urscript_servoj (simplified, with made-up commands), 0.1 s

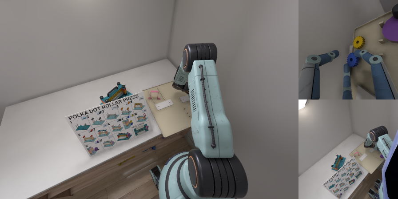R joints 27 57 95 -62 66 -24, 290 -400 43, -59 -64 -49, 34 36 -87, 43, tips 0 -35 147, 26 11 149, -24 9 150. Torso joints 290. Base. Head -26 54. Camera 37 178 732, 52 -25 -81, -44 -90 0
servoj([0.4657, 0.9944, 1.6526, -1.0868, 1.1524, -0.4220])
rq_move(178)
set_thumb([0.000, -0.035, 0.147])
set_index([0.026, 0.011, 0.149])
set_middle([-0.024, 0.009, 0.150])
set_torso([0.290])
set_base([0.000, 0.000, 0.0000])
set_head([-0.4517, 0.9480])

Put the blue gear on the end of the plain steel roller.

servoj([0.4658, 0.9913, 1.6526, -1.0854, 1.1547, -0.4249])
rq_move(185)
set_index([0.023, 0.011, 0.148])
set_middle([-0.021, 0.009, 0.149])
set_base([0.000, 0.000, -0.0004])
